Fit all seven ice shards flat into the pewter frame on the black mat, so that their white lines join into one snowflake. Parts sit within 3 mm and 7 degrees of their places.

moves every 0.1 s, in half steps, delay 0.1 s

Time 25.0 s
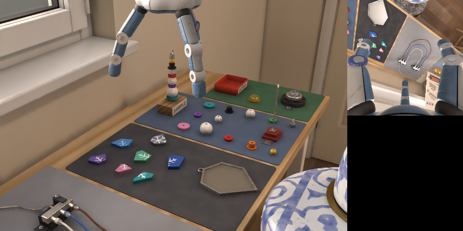C528 R501553389500600500448500414142t500418647i571541647m429541647e581482379

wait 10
B497502500
B489507500
B480512500
B476515500
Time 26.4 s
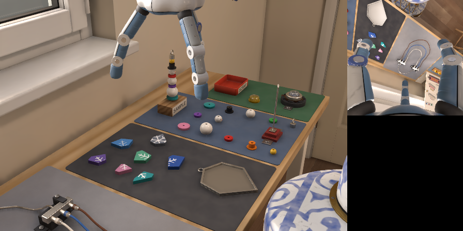C528 R502553387500600500448500414142t500418647i571541647m429541647e582482377

B478514500
B486509500
hold
hold
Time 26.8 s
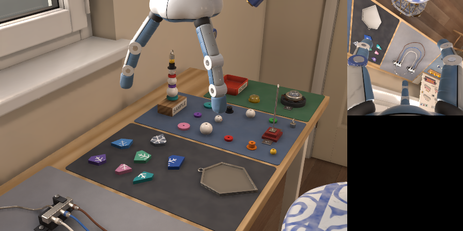C528 R507553378500600500448500414142t500418647i571541647m429541647e586482368

hold
hold
hold
hold
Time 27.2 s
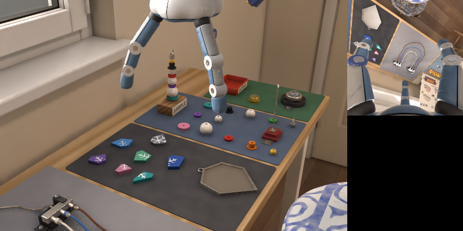C528 R507553378500600500448500414142t500418647i571541647m429541647e586482368

R492502512500504500500t500503500i498499500m502499500
R480506528500510500500t500508500i493496500m507496500
R460520558500518500500t500512500i490494500m510494500
R442534580500526500500t500511500i490495500m509495500
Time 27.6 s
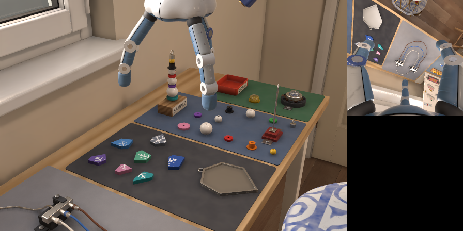C528 R504554382500600500444500417137t500424647i566538647m434538647e584482368

R435546592500532500500t500508500i491495500m509495500
R433556593501534501500t500506500i491495500m509495500
R436564593501536501500t500505500i491494500m509495500
R439570590501534501500t500505500i491494500m509495500
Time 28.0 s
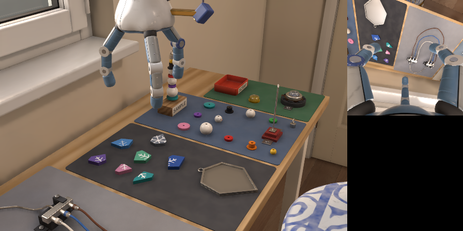C528 R490564401501600499427500432112t500435647i555532647m445532647e567485375

R440576586501534501500t500506500i491494500m509495500
R441580584503534503500t500507500i490495500m509495500
R441584581503536503500t500508500i490495500m510494500
R445586577501534501500t500508500i490495496m510494497
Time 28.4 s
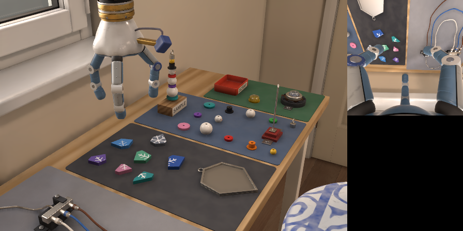C528 R477580419501600500412501452091t500442647i544525647m455526647e549494384

R448590574501534501500t500508500i490494492m510494493
R449596572502534504500t500508500i490494489m510494489
R452600569502534504500t500509499i490494489m510494488
R456602565503534503500t500511493i491495493m509495492
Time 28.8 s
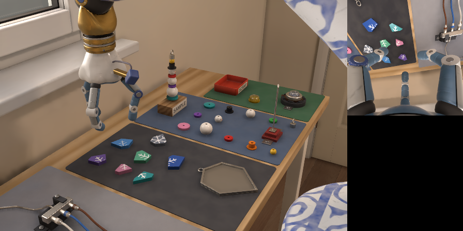C528 R466599435501600499403501475064t500452647i531518638m468518639e534510394

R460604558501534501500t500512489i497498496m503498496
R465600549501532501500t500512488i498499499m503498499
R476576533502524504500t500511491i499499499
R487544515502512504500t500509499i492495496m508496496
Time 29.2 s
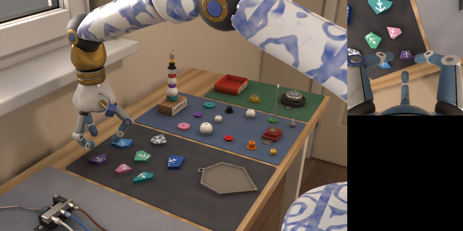C528 R459620446502600499400502499045t500467636i525515633m474515633e523530403

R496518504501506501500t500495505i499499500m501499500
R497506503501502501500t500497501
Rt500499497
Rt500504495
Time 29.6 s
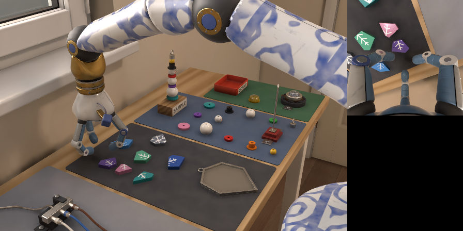C528 R457624447500600500400500503041t500467637i523513632m477513632e521535404

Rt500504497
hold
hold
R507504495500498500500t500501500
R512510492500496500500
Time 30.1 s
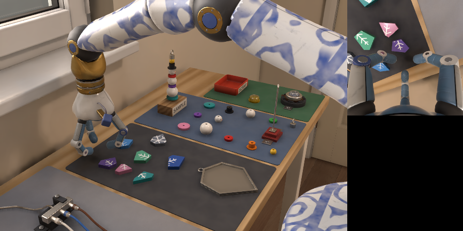C528 R457624447500600500400500502039t500472633i524514633m476513633e521535404

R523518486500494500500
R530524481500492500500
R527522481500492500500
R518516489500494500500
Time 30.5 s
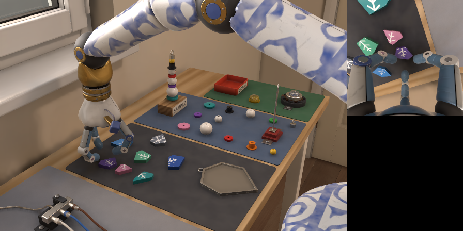C528 R462628445500600500400500498039t500472633i524514633m476513633e523531403

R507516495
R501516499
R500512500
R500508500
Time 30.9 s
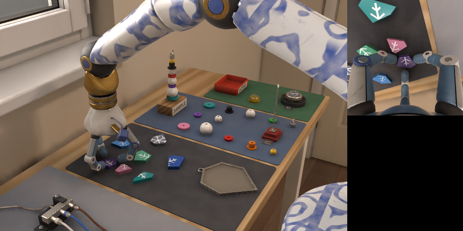C528 R464631443500600500400500496039t500472633i524514633m476513633e523530403

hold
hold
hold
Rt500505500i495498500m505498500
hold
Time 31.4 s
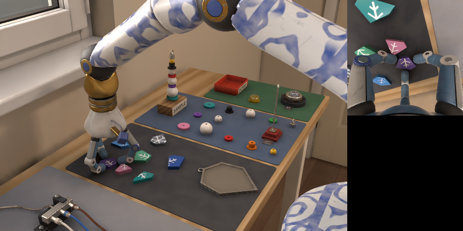C528 R464632443500600500400500496039t500472633i524514633m476513633e523530403

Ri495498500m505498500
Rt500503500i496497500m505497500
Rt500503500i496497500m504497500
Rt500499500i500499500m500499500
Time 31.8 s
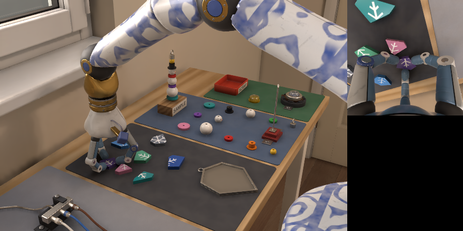C528 R464632443500600500400500496028t500478633i519511633m482511633e523530403

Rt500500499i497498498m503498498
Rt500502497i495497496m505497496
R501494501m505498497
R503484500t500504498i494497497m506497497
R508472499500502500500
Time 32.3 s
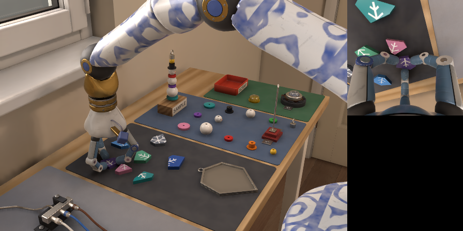C528 R464632443500600500400500496027t500477632i518510632m482510633e523530403

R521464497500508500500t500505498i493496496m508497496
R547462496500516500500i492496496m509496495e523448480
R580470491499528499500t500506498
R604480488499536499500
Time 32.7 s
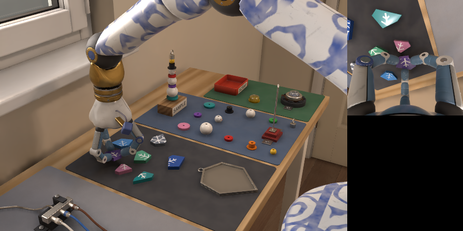C528 R469626443499600500400499501027t500477632i518510632m482510633e526523401

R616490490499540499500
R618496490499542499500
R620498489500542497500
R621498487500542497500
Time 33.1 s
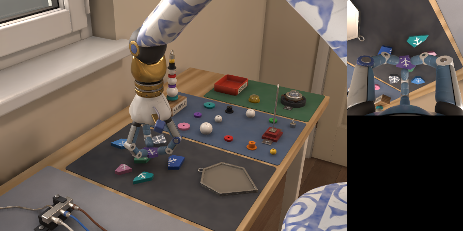C528 R492623440499600500404499529026t500478633i518511633m482509633e537508397

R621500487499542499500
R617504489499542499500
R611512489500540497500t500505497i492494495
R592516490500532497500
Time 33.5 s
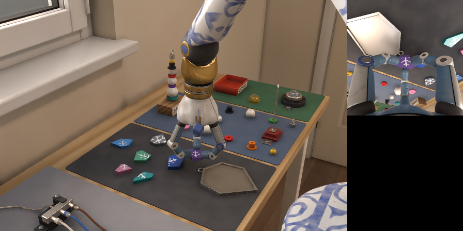C528 R517623438499600500418499557026t500478633i518511633m482509633e547499395

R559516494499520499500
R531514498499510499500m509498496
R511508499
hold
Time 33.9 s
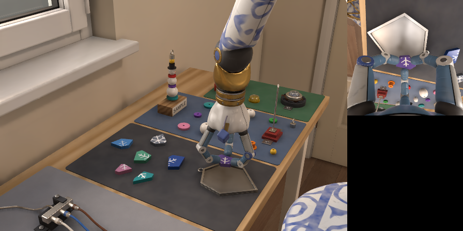C528 R531627436499600500428500570026t500478633i518511633m482509633e552497396

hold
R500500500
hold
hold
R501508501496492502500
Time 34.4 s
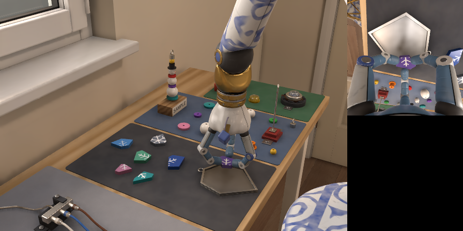C528 R531627436500600500428500570026t500478633i519511633m482509633e551497396

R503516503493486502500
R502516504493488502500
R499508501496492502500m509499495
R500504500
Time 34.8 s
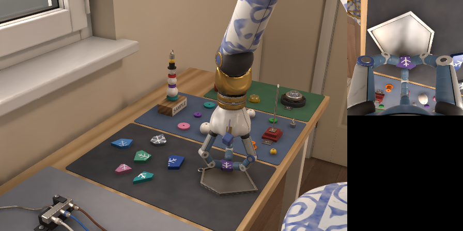C528 R531630437499600496423502564026t500478633i519511633m482509633e552498400

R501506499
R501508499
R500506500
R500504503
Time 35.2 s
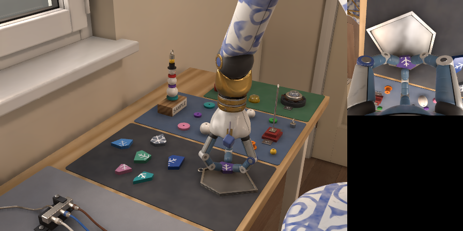C528 R532631436499600495423502563026t500478633i519511634m483510633e551499401

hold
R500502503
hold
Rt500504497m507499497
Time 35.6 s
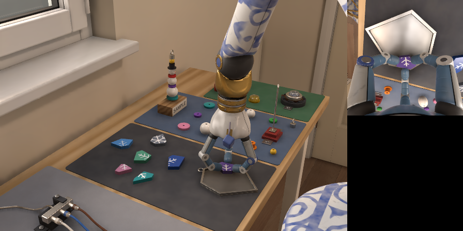C528 R531631437499600495423502563026t500478633i519511633m483510633e551500402

Rt500505497i491494494m508499496
Rt500504498i493495496m506499498
Rt500501499i497498498m502500499
Rt500499500i500501500m499500500
Ri501501500m499501500
Rt500498500i502502500m498501500
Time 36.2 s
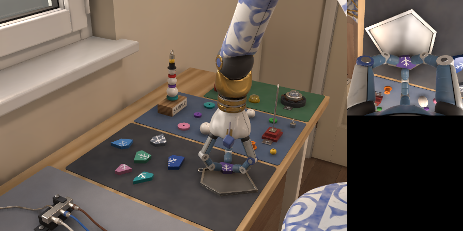C528 R531631437499600495423502563027t500477633i519511633m482510633e551500402

Rt500497500i503502500m497502500
Rt500494500i506503500m494504500
Rt500494500i506503500m493505500
hold
hold
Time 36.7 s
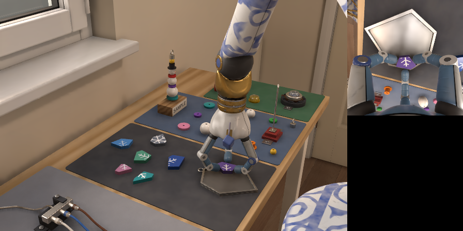C528 R531632437499600495423502563039t500472633i524514633m478513633e551500402

R500498500i500501500
R500488500m499500500
R499478501500502500500
R488468505500510500500
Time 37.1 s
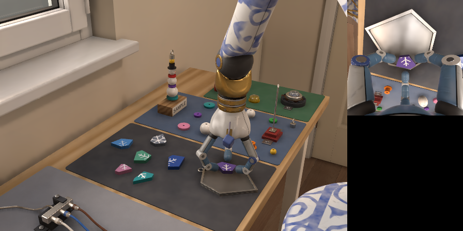C528 R531631437499600496423502563044t500470633i526515633m474515633e552499401

R470464513500520500500
R441474528500542497500
R415488539500562497500e439534491
R395498546500574497500
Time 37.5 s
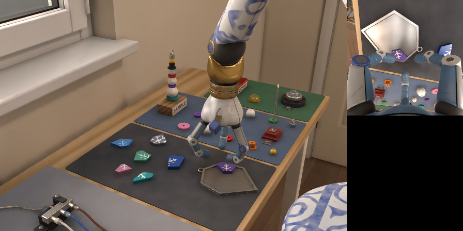C528 R525624440499600496434502575044t500470633i526515633m474515633e550499398

R391500548501578499500
R390500549503580500500
R392500549503580500500
R391500548504580498500
